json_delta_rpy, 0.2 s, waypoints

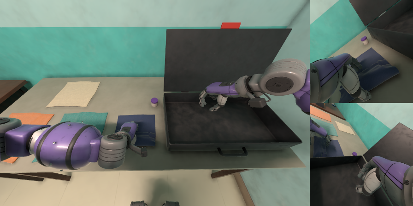R 443 -225 178, 0 0 -100, 77 64 0, 22, tips 15 28 124, 24 65 126, 6 65 125, -10 40 66. L 364 99 34, 5 0 -100, -100 0 -5, 75, tips 15 -2 124, 21 -92 125, 4 -92 125, -12 -92 121. Base. Head 0 49. Camera 161 0 519, 66 0 -75, 0 -100 0

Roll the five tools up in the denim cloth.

{"right": {"position": {"x": 0.0, "y": 0.0, "z": -0.6}, "thumb": {"thumb_x": 0.0, "thumb_y": -0.6, "thumb_z": 0.1}, "index": {"index_x": 0.0, "index_y": 0.7, "index_z": -0.1}, "middle": {"middle_x": -0.6, "middle_y": 0.0, "middle_z": -0.4}, "ring": {"ring_x": 0.0, "ring_y": -0.1, "ring_z": 0.1}}, "left": {"position": {"x": 0.0, "y": 0.0, "z": -9.0}, "rotation": {"roll": 0.1, "pitch": 0.1, "yaw": 0.0}, "thumb": {"thumb_x": 0.2, "thumb_y": 0.2, "thumb_z": 0.0}, "index": {"index_x": 0.0, "index_y": -0.1, "index_z": -0.2}, "middle": {"middle_x": 0.0, "middle_y": 0.1, "middle_z": 0.0}, "ring": {"ring_x": 0.0, "ring_y": -0.2, "ring_z": 0.0}}, "base": {"forward": 0.1, "left": -0.2, "turn_left": 0.0}}
